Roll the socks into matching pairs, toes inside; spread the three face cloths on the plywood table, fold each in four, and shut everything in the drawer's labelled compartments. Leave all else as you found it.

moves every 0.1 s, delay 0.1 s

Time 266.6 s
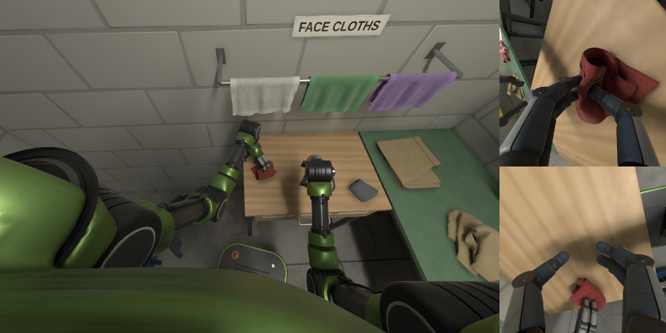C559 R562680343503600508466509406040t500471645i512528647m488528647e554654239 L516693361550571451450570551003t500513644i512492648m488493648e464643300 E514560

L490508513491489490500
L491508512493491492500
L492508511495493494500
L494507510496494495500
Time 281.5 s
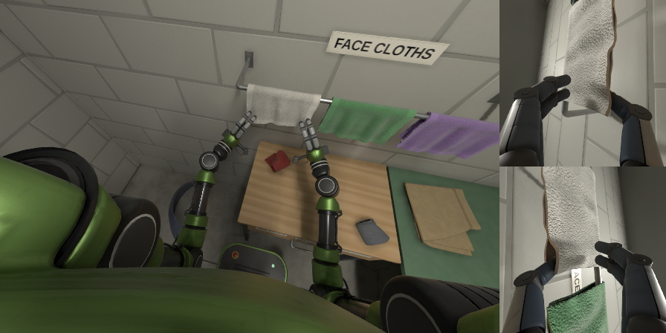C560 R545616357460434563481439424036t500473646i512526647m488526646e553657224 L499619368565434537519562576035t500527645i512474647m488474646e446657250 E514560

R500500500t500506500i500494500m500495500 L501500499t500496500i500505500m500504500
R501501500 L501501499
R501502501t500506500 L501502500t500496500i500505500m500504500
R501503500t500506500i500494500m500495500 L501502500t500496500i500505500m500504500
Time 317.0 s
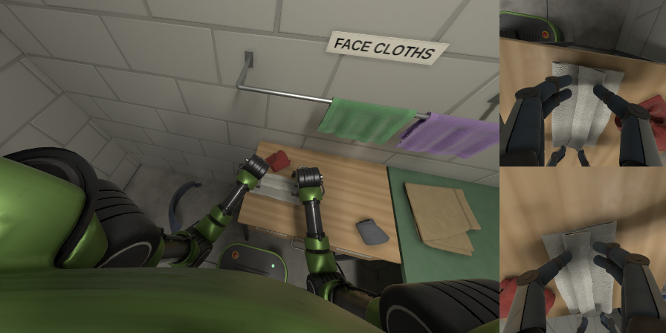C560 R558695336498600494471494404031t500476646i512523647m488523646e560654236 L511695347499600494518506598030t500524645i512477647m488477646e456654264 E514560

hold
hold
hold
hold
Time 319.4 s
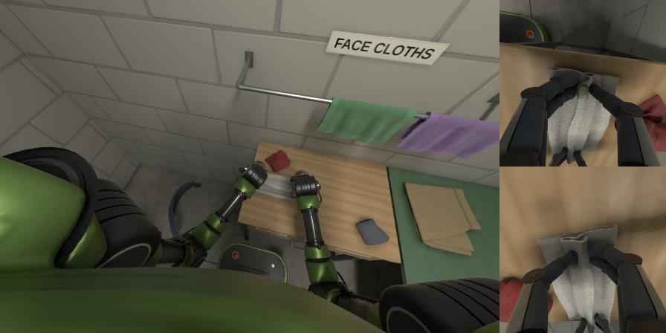C560 R553704330502600503472504404016t500483646i512516647m488517647e554657226 L506704343501600506521493598018t500518646i512483647m488482647e447657256 E514560

R501499503t500506499i500493499m500494499 L500500503t500494500i500506500m500505500
R501500503t500506500i500492499m500494500 L500500503t500494500i500506500m500505500
R501500503t500505500m500495500 L500500503t500493499i500507499m500506500
R501500503t500505500i500493499m500495500 L500500503t500497499i500508499m500506500
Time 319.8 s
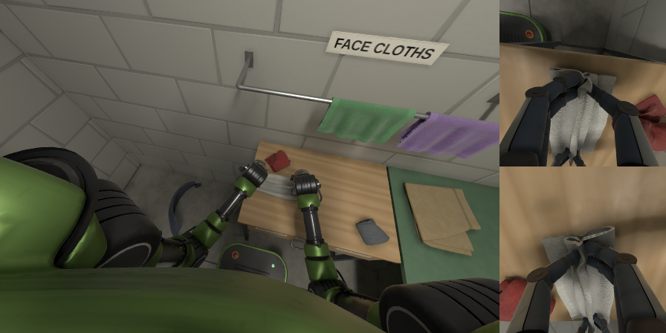C560 R553704331502600503472504404005t500489646i512510648m488511647e554657227 L507704345501600506521493598009t500513647i512486648m488486647e448657257 E514560

Rt500502499i500492499m500493499 L500500503i500509499m500507499
Ri500496499m500493499 Lm500509499
Ri500497498m500492499 Li500509498m500509498
R500500500m500492499 Li500505498m500509499
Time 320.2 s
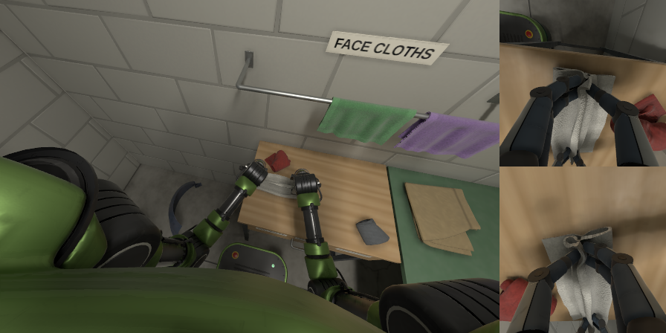C560 R553704332502600503472503404003t500488646i512508648m488508648e554657228 L507704346501600506521494598007t500513647i512489649m488490648e448657258 E514560

Rt500507497i500493497m500494497 Lt500491496i500509496m500508496
Rt500517492i500484494m500486493 Lt500481491i500516492m500515492
Rt500526486i500477489m500480488 Lt500472485i500524488m500522488
Rt500528483i500476487m500477487 Lt500470483i500525487m500524487
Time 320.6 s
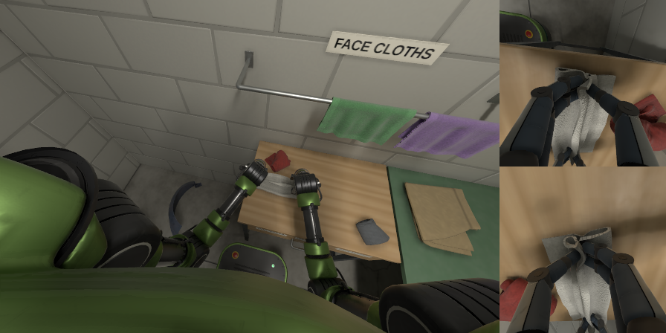C560 R553704332502600503472503404001t500489646i512507647m488507648e554657228 L507704346501600506521494598004t500513646i512491648m488492647e448657258 E514560

Lm500523488
Rt500527484i500478488
hold
Lt500474486i500521489m500520489
Lt500486493i500510494m500509494
L499500498t500500498i500497498m500497498
L499499498t500505500i500492499m500492499
L499497497t500506501i500492500m500492500
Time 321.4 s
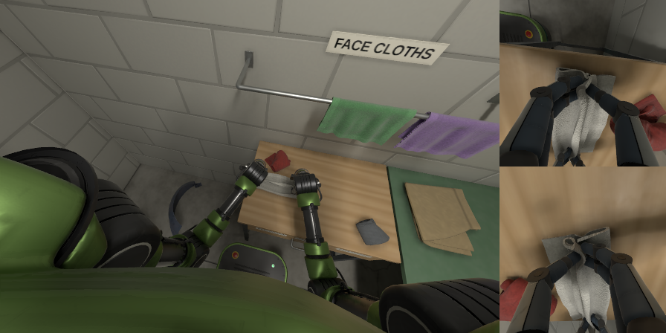C560 R553704332502600503472504404000t500490645i512505647m488506647e554657228 L507704345501600506521494598004t500512645i512491647m488490647e448657258 E514560

L500495498t500505501i500493500m500493500
L500493499t500504500i500497500m500497500
L500493500i500499500m500500501
L500494500t500500499i500501500m500501500
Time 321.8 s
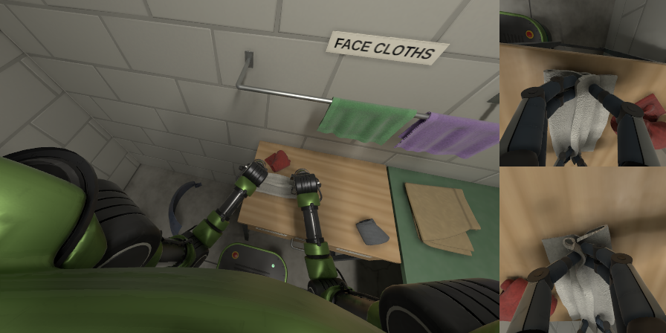C560 R553704332502600503472504404000t500490645i512505647m488506647e554657228 L507703345501600506521494598018t500518646i512483646m488483646e448657257 E514560

Lt500496499i500502499
L500498499t500491497i500505498m500505498
Lt500488496i500508497m500508497
hold
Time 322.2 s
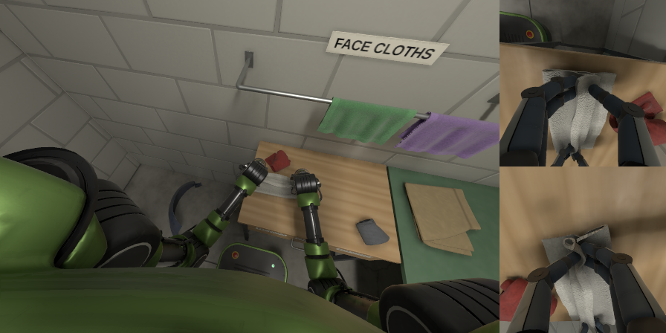C560 R553704332502600503472503404000t500490645i512505647m488506647e554657228 L507701345501600506521494598014t500515644i512485646m488484646e448657258 E514560

Lt500495499m500504499
Lt500500501i500501501m500500501
Lt500501501i500500501
Lt500502502i500499502m500499501
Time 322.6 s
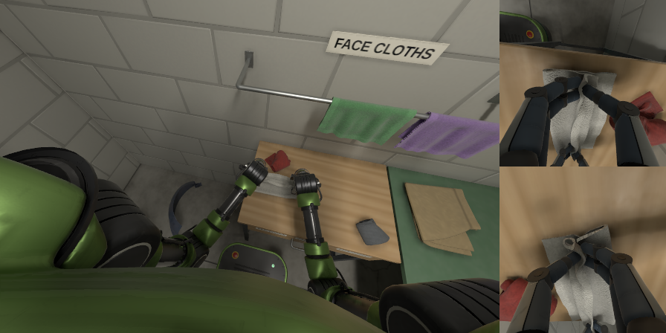C560 R553704332502600503472504404000t500490645i512505647m488506647e554657228 L507701345501600506521494598001t500508642i512490644m488490644e448657258 E514560

Lt500502502i500499501
Lt500503502m500499501
hold
hold
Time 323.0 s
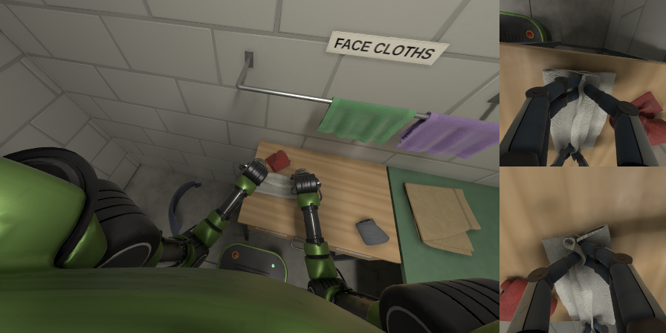C560 R553704332502600503472504404000t500490645i512505647m488506647e554657228 L507701345501600506521493598004t500510644i512489646m488489646e448657258 E514560

hold
L500500499
L500501499t500495498i500504499m500504499
Lt500486493i500511496m500511495
L500501499t500478488i500517492m500518492
Lt500479488i500517492m500517492
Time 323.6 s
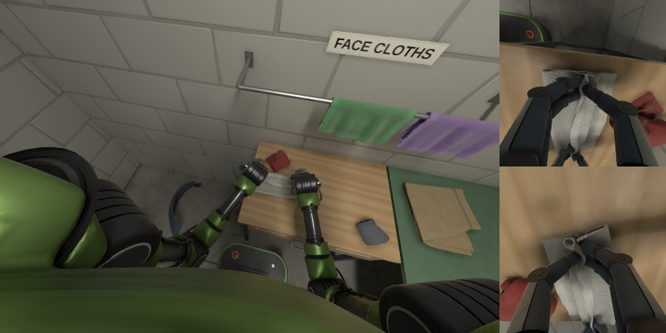C560 R553704332502600503472504404000t500490645i512505647m488506647e554657228 L507701345501600506521494598000t500508643i512491645m488491645e448657258 E514560

hold
L499500500
hold
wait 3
R500498500497500501500 L500498499497499500500
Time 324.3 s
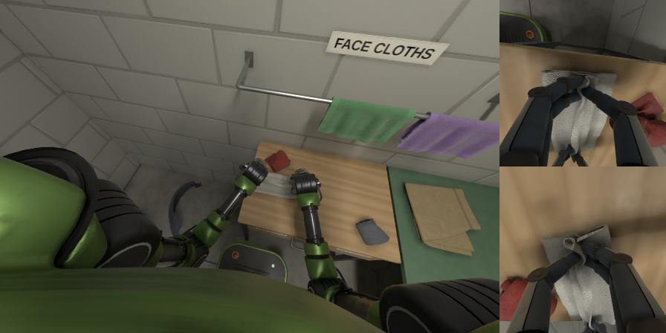C560 R553704332502600503472504404000t500490645i512505647m488506647e554657228 L507702345501600506521494598000t500505642i512492645m488493644e448657258 E514560

R500495500494501502500 L500496500493499501500
R501492501490501504500 L501494501488498502500
R501490502486502505500 L501493502484498503500
R501489503484502506500 L501492503482497503500
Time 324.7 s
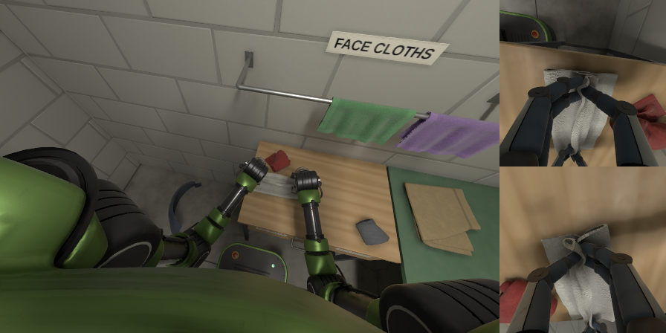C560 R554703332500600497471497404000t500490645i512505647m488506647e554657231 L507701345500600500520500598000t500505642i512492645m488493644e450657260 E514560

R501489503483502506500 L500493503481497503500
R501492503483502506500 L500495503481497503500
R501494503483503505500 L500496504481498504500
R501497504482503506500 L501498504481498503500
